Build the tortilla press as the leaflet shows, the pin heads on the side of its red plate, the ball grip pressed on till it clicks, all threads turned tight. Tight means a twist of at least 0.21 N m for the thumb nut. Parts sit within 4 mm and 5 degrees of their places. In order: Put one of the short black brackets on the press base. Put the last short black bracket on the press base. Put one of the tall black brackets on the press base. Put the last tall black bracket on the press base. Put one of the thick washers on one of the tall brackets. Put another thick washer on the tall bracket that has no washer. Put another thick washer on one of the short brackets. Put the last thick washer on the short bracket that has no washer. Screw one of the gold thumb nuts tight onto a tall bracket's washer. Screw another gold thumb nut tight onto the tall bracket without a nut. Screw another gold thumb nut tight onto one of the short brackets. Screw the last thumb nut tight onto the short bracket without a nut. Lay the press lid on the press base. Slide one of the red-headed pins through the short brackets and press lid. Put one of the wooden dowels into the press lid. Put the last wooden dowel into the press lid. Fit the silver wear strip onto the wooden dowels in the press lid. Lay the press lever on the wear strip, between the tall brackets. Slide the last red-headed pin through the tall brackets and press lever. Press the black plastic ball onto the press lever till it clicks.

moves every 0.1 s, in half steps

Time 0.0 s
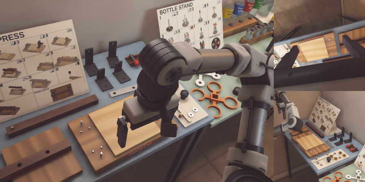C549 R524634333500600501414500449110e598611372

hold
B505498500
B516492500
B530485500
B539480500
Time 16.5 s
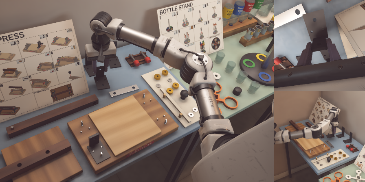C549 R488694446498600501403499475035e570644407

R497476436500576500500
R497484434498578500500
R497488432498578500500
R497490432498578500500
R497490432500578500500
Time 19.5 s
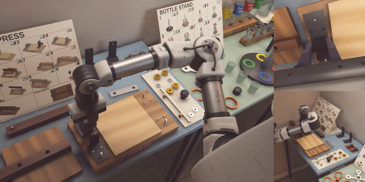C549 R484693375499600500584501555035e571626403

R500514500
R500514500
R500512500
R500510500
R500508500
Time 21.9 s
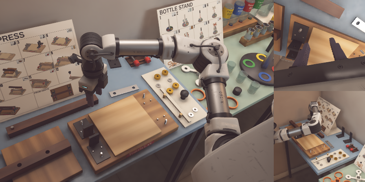C549 R488682401505600498530500595050e576630405

R517502602500424494500
R515502602502424494500
R515500602504426494500
R515500602504426494500
R513500604504424494500
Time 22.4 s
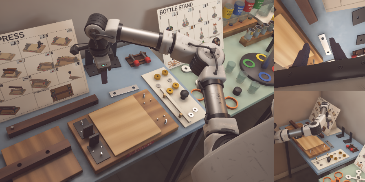C549 R492682427509600504468499595050e575634406

R511500604506424494500
R511500604506424494500
R513500604506424496500
R511500604508424498500
R509500604508424498500
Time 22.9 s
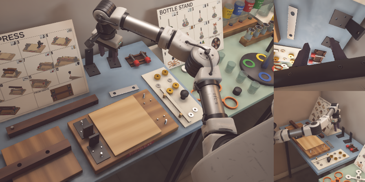C549 R496682458506599515410499544050e572636406

R507500604508424498500
R507502602508424500500
R507504600510426500500
R505508584508438502500
R501514558506458502500
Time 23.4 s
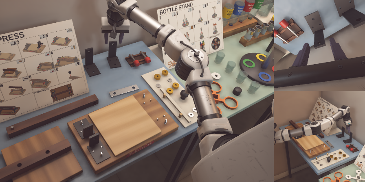C549 R499683484494597522402498479050e564640406

R500514532504476500500
R498506514504490500500
hold
hold
hold
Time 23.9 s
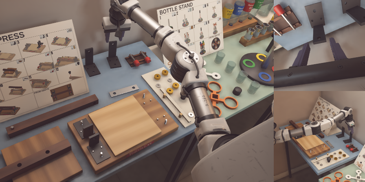C549 R499685488491597523405499468050e561642406

hold
hold
hold
R498500498
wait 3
R498510504
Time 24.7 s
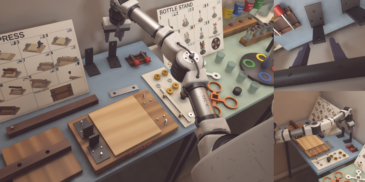C549 R499685488491597523405499468050e561641406

R498524506
R498534506
R498534508
R498528506
R498518504
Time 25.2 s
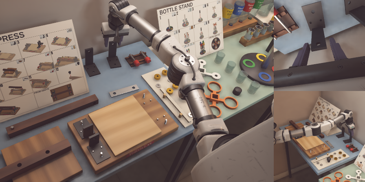C549 R498693490491597523405499468050e559645406

R500508504
hold
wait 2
R500500500500500500460
R500500500500500500460
R500500500500500500460
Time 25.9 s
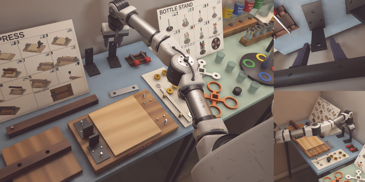C549 R498694490491597523405499468045e558646406

hold
R500500500500500500463
hold
R502486498
R504460494
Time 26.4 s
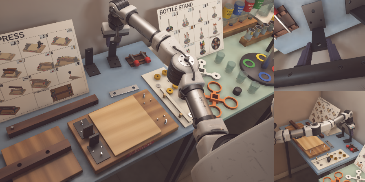C549 R498692490491597523405499468035e559645406

R512444478500498500500
R527444454500494500500
R539452436500492500500
R549464419498492500500
R555478403498492500500
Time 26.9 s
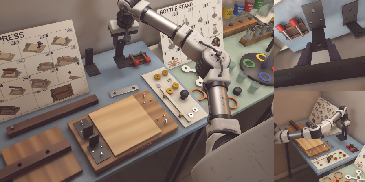C549 R507679474490597524407500463035e581637406

R561486393498492502500e626496484
R563492391498490500500e616496475
R563494391498490500500e604494469
R561492391498490500500
R563492391498490500500
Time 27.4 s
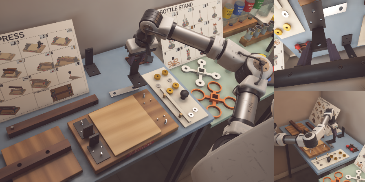C549 R523677448488596524410500456035e612635399

R563492391498490500500
R563492393498492500500
R561494393498492498500
R561496395498490498500
R559498397498490500500
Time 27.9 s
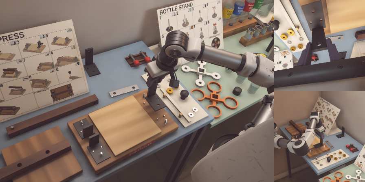C549 R542676416487596523415501447035e635634385

R547504419498494500500
R531514448498496500500
R514514474
hold
hold
hold
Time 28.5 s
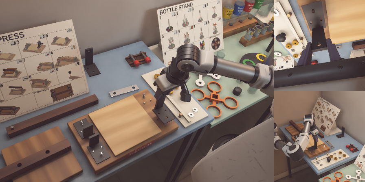C549 R547679406486597522416500445035e644637377

hold
hold
hold
R502500500
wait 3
R500504498
R500510498
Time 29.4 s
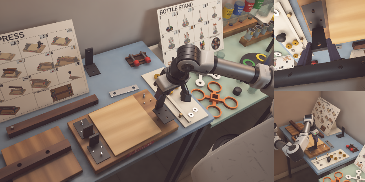C549 R548679406486597522416500445035e644637377

R500512500
R500510500
R500512500
R500516500
R500516500
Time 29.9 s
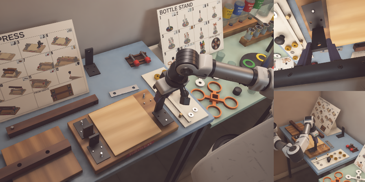C549 R548683406486597522416500445035e644639377

R500514500
R502512500
R502512500
R500510500
R500510500
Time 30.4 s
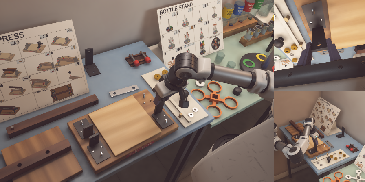C549 R548687406486597522416500445035e644641377

hold
hold
hold
R500502500500500500515
hold
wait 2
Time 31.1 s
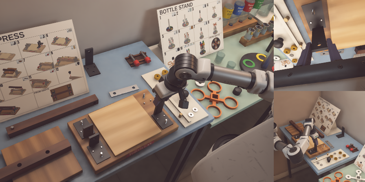C549 R548687406486597522416500445044e644641377

hold
hold
R498484500
R498458500
R480450518500502500500
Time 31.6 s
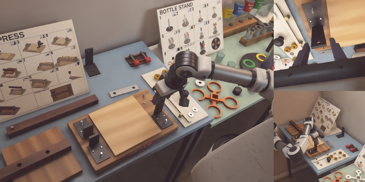C549 R547683406486597522416500445050e644639377

R445462551
R419480575500502500500
R409496583500504500500
R407504583500504500500
R407508583502504500500
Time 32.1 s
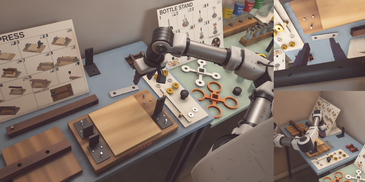C549 R527678424487597521415500448050e623634393

R407510585
R407508585502504500500
R407508585
R407510585502504502500
R407510585
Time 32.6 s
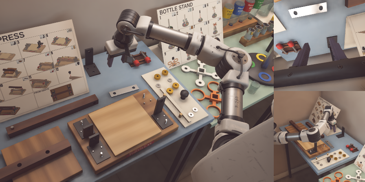C549 R501680447487597521413499450050e594635404

R407508585502502500500
R409510583502504500500
R415512579
R427516567502502500500
R449520549502502500500
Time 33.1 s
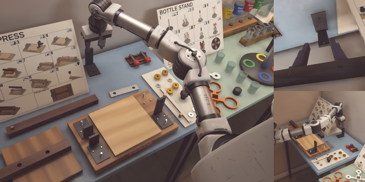C549 R480682467487597521412498452050e559639405

R470520530
R488512514
hold
hold
R500500502
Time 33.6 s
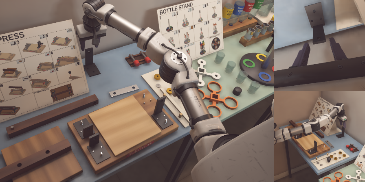C549 R474685472487597521412499453050e551641403

hold
hold
R500512502
R498524504
R496534506
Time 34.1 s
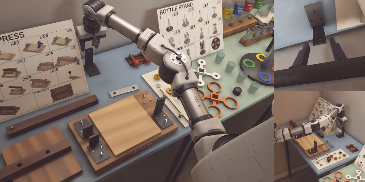C549 R474688472487597521412499453050e551642403

R496534508
R496528506
R496518504
R498508502
hold
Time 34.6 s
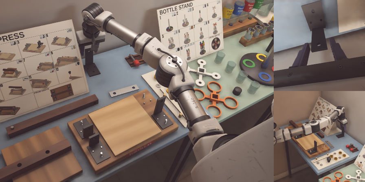C549 R473694474487597521412499453050e549645403

hold
R502500500500500500460
R502500500500498500460
R500500500500500500460
hold
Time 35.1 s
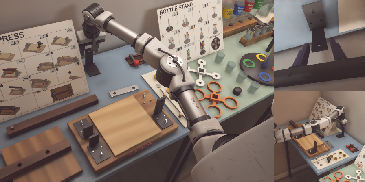C549 R473694474487597521412499453045e549645403

R500500500500500500500
R500500500500500500462
R502496500
R508478496500508500500
R518458494500520500500
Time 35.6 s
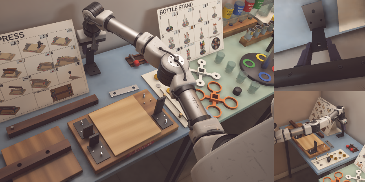C549 R474691473488597522410499457035e550644403

R540454487500542500500
R562462477500564500500
R574470473500574500500
R578476471498576500500
R578478469498576500500
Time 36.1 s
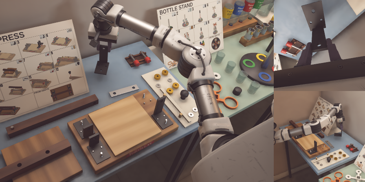C549 R490683468501597525401498510035e565636405

R578480467498576500500e558482501
R576482463500576500500e554486501
R575482459500578500500
R573482455498578500500
R571484451498576500500
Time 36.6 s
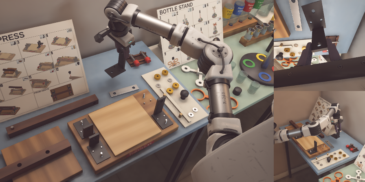C549 R512677456517597516438498578035e581631405

R567488445498576500500
R561490441498576500500
R557492437498576500500
R553494433498578500500
R549496429498578500500
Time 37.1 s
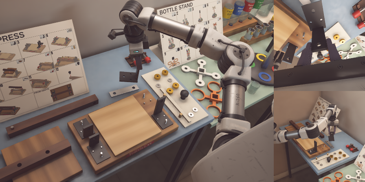C549 R528675439523597500505499600035e595627402

R545496427498576500500
R541498427498576500500
R539500424498576500500
R537502426498576500500
R535506432498570500500
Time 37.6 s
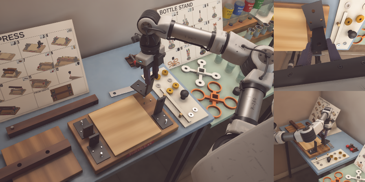C549 R539676419517597485569499572035e612624396

R527512448500554500500
R516514468500534500500
R506510484498516500500
hold
hold
hold
